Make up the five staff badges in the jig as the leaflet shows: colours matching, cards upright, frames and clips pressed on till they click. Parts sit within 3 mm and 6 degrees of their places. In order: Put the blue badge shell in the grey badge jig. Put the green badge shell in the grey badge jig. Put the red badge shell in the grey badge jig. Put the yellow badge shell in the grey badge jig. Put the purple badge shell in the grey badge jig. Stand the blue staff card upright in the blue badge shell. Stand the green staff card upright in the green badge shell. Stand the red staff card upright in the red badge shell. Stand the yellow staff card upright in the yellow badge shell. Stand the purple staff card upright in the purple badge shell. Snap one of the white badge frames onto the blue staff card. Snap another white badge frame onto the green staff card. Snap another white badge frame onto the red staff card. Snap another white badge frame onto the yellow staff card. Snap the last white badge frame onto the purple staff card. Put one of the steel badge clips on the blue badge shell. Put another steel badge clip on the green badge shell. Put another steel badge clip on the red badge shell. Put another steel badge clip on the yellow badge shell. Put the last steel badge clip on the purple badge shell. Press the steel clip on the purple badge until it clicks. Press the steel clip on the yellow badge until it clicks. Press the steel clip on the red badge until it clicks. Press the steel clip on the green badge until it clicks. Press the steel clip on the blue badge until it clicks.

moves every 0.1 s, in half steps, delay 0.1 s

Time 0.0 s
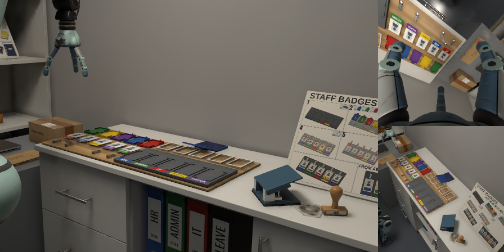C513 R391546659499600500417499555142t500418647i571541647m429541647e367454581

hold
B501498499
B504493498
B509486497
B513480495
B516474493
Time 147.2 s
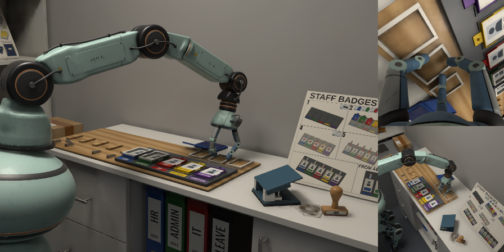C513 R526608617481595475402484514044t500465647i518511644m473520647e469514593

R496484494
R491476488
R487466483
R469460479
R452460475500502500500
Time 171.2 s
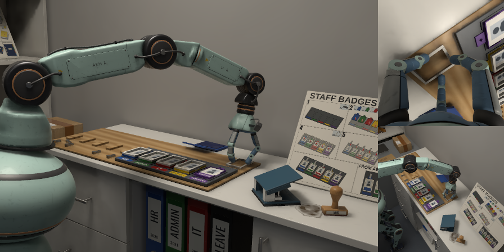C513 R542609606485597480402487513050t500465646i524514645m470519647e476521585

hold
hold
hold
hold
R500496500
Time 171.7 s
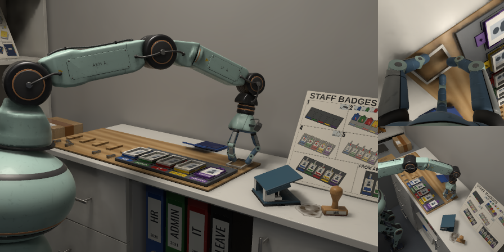C513 R542609606485597480402487513044t500465646i518511644m472520646e476521585

R500490500
R500484500
R500474500
R497464497
R485460482500502500500
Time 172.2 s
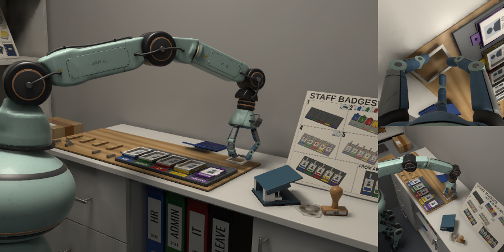C513 R542603606485597480402487513044t500465646i518511644m472520646e475517585

R469462462
R453474441500502500500
R442488429500504500500
R440496424499504502500
R440500424499504502500
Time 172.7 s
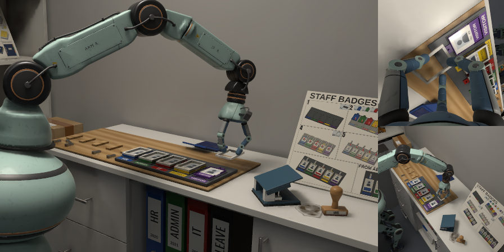C513 R529597589484597481402487516044t500465646i518511644m472520646e467493578

R443500427
R445500432497502501500
R456506444497504501500
R468514459
R483516477
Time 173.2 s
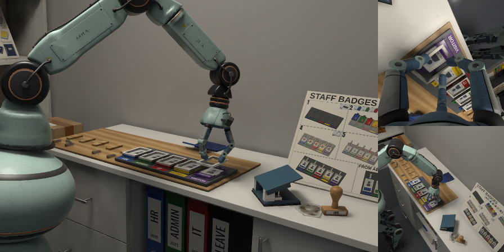C513 R515599572483597481403487519044t500465646i518511644m472520646e462481571

R496514494
R500510500
hold
hold
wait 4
R500508500501504503500
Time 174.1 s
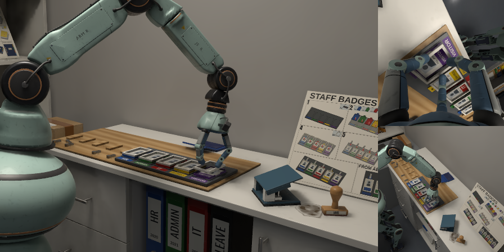C513 R515601572483597480403487519044t500465646i518511644m472520646e462482571

R500516500502508505500
R500514500
R502510501
R504504501
R506500500
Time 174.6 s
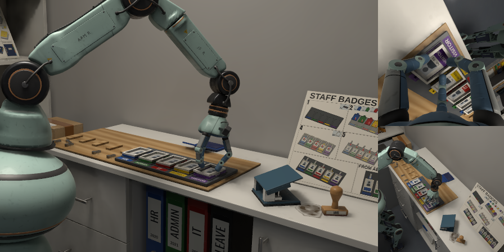C513 R515604572480596482404485523044t500465646i518511644m473520646e464485570

R504502499499500497500
R500502500499500496500
R497502501500500494500
R497502501500500494500
hold
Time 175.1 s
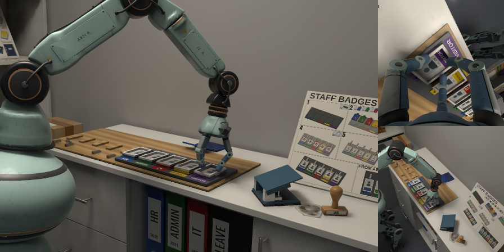C513 R515604572484597482403489523043t500466646i518511644m473521646e463483571

hold
hold
R500504500503500497500
R499510497506500494500
R497514497512500491500
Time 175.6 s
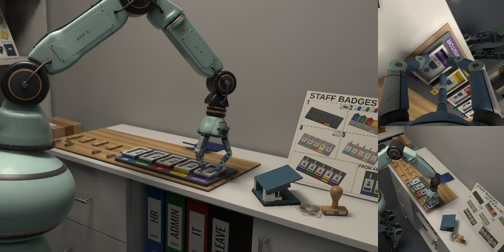C513 R515604572486598483403491523043t500466646i518511644m474522646e463482570

R497520497514500490500
R497528497512500491500
R497534497508500494500
R496538499
R496540499
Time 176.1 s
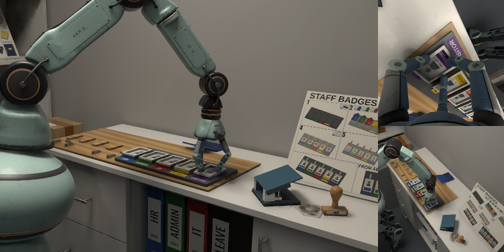C513 R515606572496600493403498522043t500468645i518511644m474524645e461479567

R496540499500498506500
R496540501500498506500
hold
hold
R496524501495498509500
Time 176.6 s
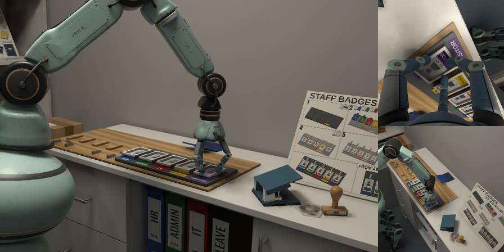C513 R515606571498600495403499522043t500469644i518511644m474525644e460479567

R495508502494498511500
R497500503492500512500
R499494502492500510500
R502494501
hold
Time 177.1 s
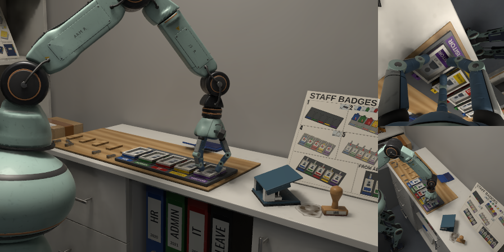C513 R515605572492599489403494522043t500466646i518511644m474521646e461480568

hold
R500500500
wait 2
R500502500
R500504500
R500504500
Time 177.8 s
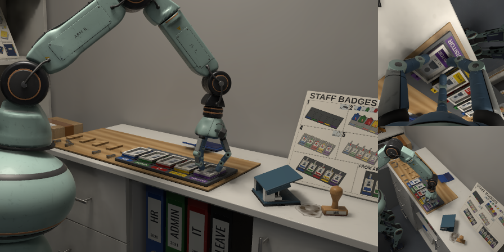C513 R515605572491599489403494522043t500466646i518511644m474521646e461480568

hold
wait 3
Rt500505498i502501500m505493498
Rt500500499i509505502m499497500
Rt500494501i516509503m493500501
Rt500491501i517510503m490502501
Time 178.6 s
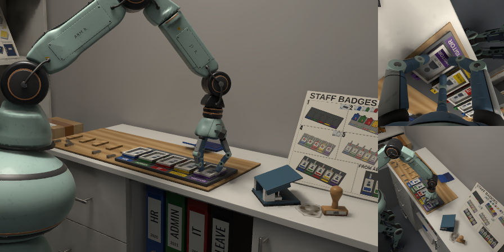C513 R515605572491599489403494522050t500465646i526515645m472521646e461480568

Rt500490501i512507501m489502501
Rt500492500m493501500
Rt500498500m497499500
Rt500501500
hold
R500498500m501500500
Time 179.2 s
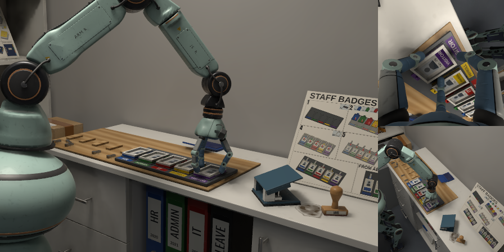C513 R515605572491599489403494522071t500456647i537522647m462521647e461480568

hold
R498498499
R498494499
R499488497
R499480497
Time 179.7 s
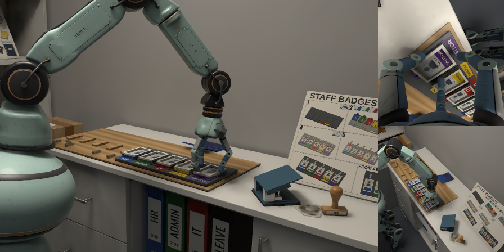C513 R515604572491599489403494522070t500457647i537522647m463522647e460479568

R500470500
R494464506
R481462519
R462466531
R445476542
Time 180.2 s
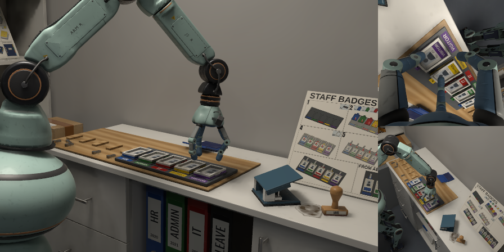C513 R510594575491599489403494522070t500457647i537522647m463522647e454473569

R451488538
R476496519
hold
hold
hold
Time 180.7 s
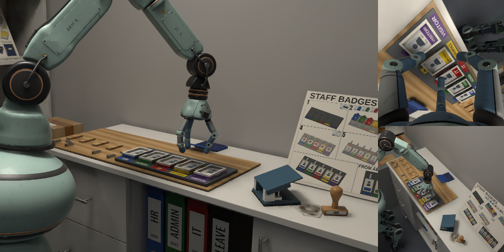C513 R504593580491599489403494522070t500457647i537522647m463522647e449470571

hold
hold
Rt500495502i505503502m495503502
Rt500482503i516509503m484509503
Rt500474502i526515501m474515501
Rt500471499i527516498m472516498
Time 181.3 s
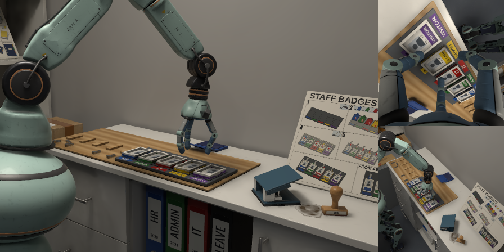C513 R504593580491599489403494522093t500445649i547527649m453527650e450470571

Rt500479497i519511497
Rt500488497
hold
hold
Rt500499500
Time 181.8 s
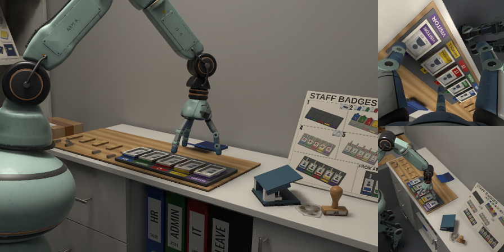C513 R504593580491599489403494522142t500419647i570541647m430541647e450470571

R492500504500502500500t500509501i492495500m508495500
R476502515501510498500t500513500i490494500m510494500
R458506530502518494500i491494499m509495499
R439508540501526492500t500507499i491495499m508495499
R432508544501528492500t500505500i490495500m509495500
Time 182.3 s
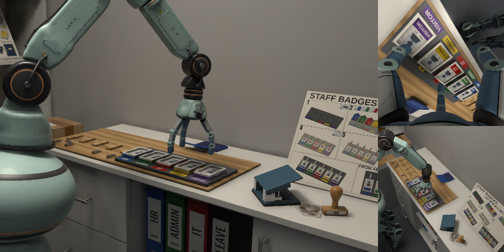C513 R497594585493599491405496532122t500431647i560534647m440535647e444467573

R429508545503530492500t500505500i489494500m510494500
R429508545502530494500t500506500i489494500m510494500
R428508547500530494500t500507500i490494500m509495500
R428508549500530494500t500508500i490494500m510494500
R428508547500530494500t500508500i490494497m510494499
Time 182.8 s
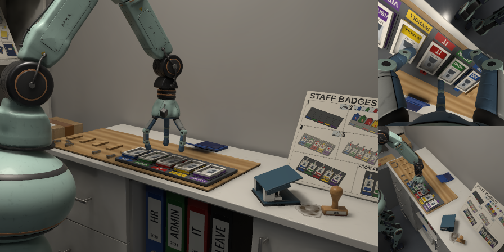C513 R478596597498600492418503557093t500440647i544526647m454526647e434462578

R427510546501532492500t500508500i490494493m510494495
R428510547499532491500t500509500i489493488m510494490
R430508548498530493500t500509500i490494489m511494487
R428508547498530495500t500512494i490494493m510495491
R426510548498532495500t500512490i497498497m509495495
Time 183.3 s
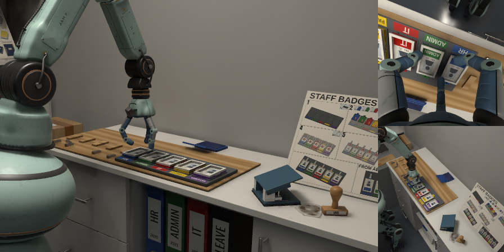C513 R458598610504599490438510578058t500454647i527516634m471517635e425461585

R428510547498532493500t500512487i496498499m503498498
R430508548498530493500t500511491m503498499
R428508547498530495500t500509495m502499500
R431508546497530497500t500505500m501500500
R428508547495532496500t500496503i496498498m504498498
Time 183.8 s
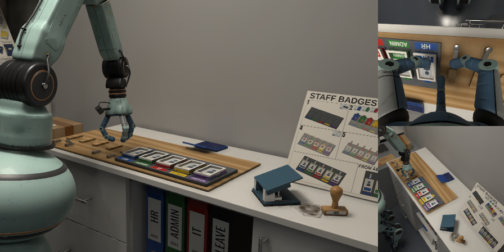C513 R439601623507599485464516592037t500472633i523513633m478513633e417463594

R430506548496532494500t500497501i499499500m501499500
R428504549496530494500t500503498m499500500
R430500548495530496500m499500501
R429500545494530498500t500504499
R431500546494530498500
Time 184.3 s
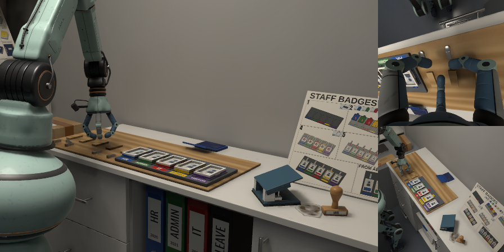C513 R419601636507597477493523597034t500474632i521512632m478512632e408468604

R431500546494530498500
R428502547492530497500
R430502548492530497500
R430500548494532498500
R430500548494532500500
